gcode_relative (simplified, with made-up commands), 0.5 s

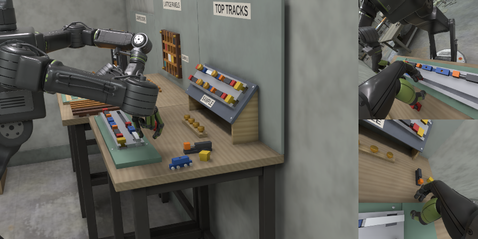R 402 -63 63, 2 0 -100, 87 -49 2, 32, tips 15 23 124, 24 70 125, 6 70 125, -10 40 66, -22 40 59. L 403 219 113, 0 0 -100, 67 74 0, 30, tips 15 -24 124, 24 -69 125, 7 -69 125, -10 -41 66, -22 -39 59. Base. Camera 102 -1449 516, 27 92 -28, 95 -30 -6

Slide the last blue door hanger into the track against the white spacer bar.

T1 G91 G1 X23.7 Y-71.6 Z0.0 A-0.2 B0.1 C-20.1 S31.9
T2 G91 G1 X0.0 Y0.0 Z0.0 A0.0 B0.0 C0.0 S30.4
